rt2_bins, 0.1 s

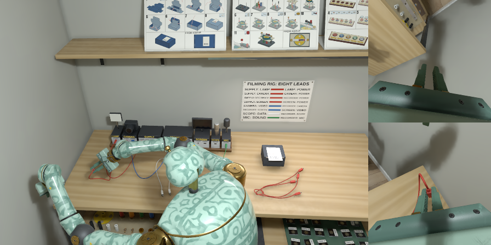R 733 106 180, 55 62 -56, 65 10 76, 11. L 729 339 198, 47 1 -88, 9 99 6, 18. Base. Camera -449 614 1262, 59 -58 -57, -73 -69 -4

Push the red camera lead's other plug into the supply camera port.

0 128 128 128 128 128 128 255 128 128 128 128 128 128 214 127 128 131
